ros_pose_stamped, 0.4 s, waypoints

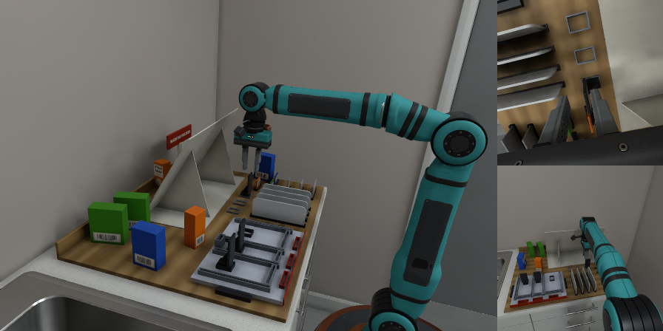R 539 -188 132, 0 1 -100, 96 -29 0, 28. Base. Camera 561 901 554, -1 -93 -36, -100 -1 6
pose: {position: {x: 0.5390, y: -0.1881, z: 0.1317}, orientation: {x: -0.802, y: -0.598, z: -0.003, w: 0.005}}
gripper: {position: 0.0280}
base: {forward: 0.0000, left: 0.0000, turn_left: 0.000}

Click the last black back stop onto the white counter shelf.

pose: {position: {x: 0.5372, y: -0.2127, z: 0.1262}, orientation: {x: -0.802, y: -0.598, z: 0.000, w: 0.002}}
base: {forward: -0.0002, left: -0.0001, turn_left: 0.000}
